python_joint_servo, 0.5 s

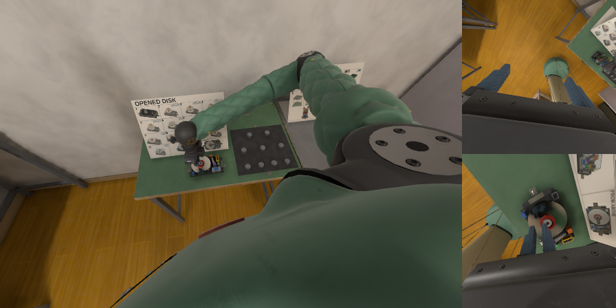R joints 69 43 -102 126 -118 79 36, 521 -97 96, 0 0 -100, 78 -62 0, 13. L joints 160 77 -133 118 113 -106 39, 548 500 642, 0 0 -100, 0 -100 0, 110. Torso joints 870. Base. Head -32 58. Camera 121 -31 770, 45 -28 -85, -52 -85 1
right.servo_j([1.210, 0.754, -1.776, 2.208, -2.066, 1.375, 0.630])
right.gripper.move(0.013)
left.servo_j([2.788, 1.351, -2.328, 2.061, 1.975, -1.852, 0.674])
left.gripper.move(0.110)
torso.move(0.870)
base.move(0.000, 0.000, 0.000)
head.move(-0.551, 1.008)

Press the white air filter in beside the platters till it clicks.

right.servo_j([1.173, 0.996, -1.669, 2.231, -2.020, 1.367, 1.116])
left.servo_j([2.786, 1.353, -2.329, 2.057, 1.972, -1.853, 0.669])
head.move(-0.548, 1.007)
